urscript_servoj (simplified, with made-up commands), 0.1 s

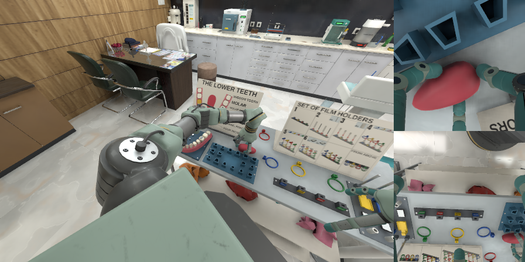R joints 92 33 -81 114 -126 121 130, 436 -120 255, 0 0 -100, 0 100 0, 142, tips 0 -82 147, 71 41 147, -71 41 147. L joints 61 36 -69 69 -144 101 121, 575 295 11, 0 0 -100, -54 84 0, 51, tips 0 33 147, 29 -16 147, -30 -18 147. Torso joints 452. Base. Head 54 46. Camera 74 66 646, 40 57 -72, 81 -58 0
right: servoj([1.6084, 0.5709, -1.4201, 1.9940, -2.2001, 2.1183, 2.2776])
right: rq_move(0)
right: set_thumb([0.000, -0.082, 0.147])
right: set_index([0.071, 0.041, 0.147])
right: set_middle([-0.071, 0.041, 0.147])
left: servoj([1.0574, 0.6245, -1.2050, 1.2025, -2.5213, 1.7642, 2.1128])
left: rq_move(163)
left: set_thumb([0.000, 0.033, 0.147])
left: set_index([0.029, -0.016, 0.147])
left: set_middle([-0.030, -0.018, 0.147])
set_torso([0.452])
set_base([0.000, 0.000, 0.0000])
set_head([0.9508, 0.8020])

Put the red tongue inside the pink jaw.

left: servoj([1.0763, 0.6337, -1.2093, 1.2233, -2.5196, 1.7885, 2.1129])
left: rq_move(194)
left: set_thumb([0.000, 0.017, 0.141])
left: set_index([0.008, -0.006, 0.138])
left: set_middle([-0.010, -0.006, 0.139])
set_base([0.000, 0.000, -0.0002])
